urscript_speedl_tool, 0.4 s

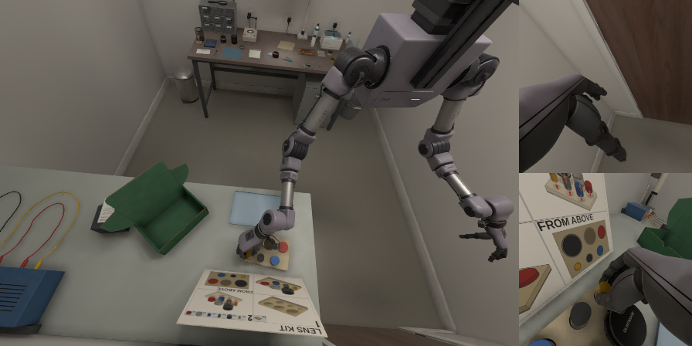R 18 883 118, 7 95 -31, -97 -1 -23, 16, tips 16 31 124, 22 62 125, 5 62 125, -12 42 56, -28 41 51. L 1034 829 151, -3 99 -16, -59 11 80, 96, tips 15 12 123, 26 -105 124, 5 -106 125, -16 -106 122, -40 -102 103. Base. Camera 938, 6 86 51, 100 -7 0

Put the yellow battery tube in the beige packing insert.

speedl(in_tool([-0.004, 0.001, 0.011, 0.03, -0.04, 0.01]), a=5) # right
rq_move(252) # right
set_thumb([0.000, 0.000, 0.000]) # right
set_index([0.000, 0.000, 0.000]) # right
set_middle([0.000, 0.000, 0.000]) # right
set_ring([0.000, 0.000, 0.000]) # right
set_little([0.000, 0.000, 0.000]) # right
speedl(in_tool([0.000, 0.000, 0.000, 0.00, 0.00, 0.00]), a=5) # left
rq_move(0) # left
set_thumb([0.000, 0.000, 0.000]) # left
set_index([0.000, 0.000, 0.000]) # left
set_middle([0.000, 0.000, 0.000]) # left
set_ring([0.000, 0.000, 0.000]) # left
set_little([0.000, 0.000, 0.000]) # left
set_base([0.000, 0.000, 0.000])
